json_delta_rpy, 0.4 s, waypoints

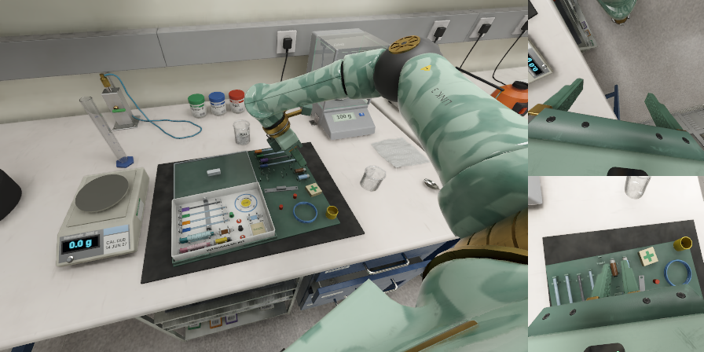R 493 -389 67, -32 -42 -85, -93 30 21, 19. L 342 381 238, 0 -1 -100, -57 82 0, 110. Base. Camera 149 -44 508, 57 -37 -73, -54 -84 0

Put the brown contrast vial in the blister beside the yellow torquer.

{"right": {"position": {"x": 1.9, "y": -2.1, "z": -33.6}}, "left": {"position": {"x": -0.1, "y": 0.6, "z": -0.3}}, "base": {"forward": -0.1, "left": 0.3, "turn_left": 0.0}}
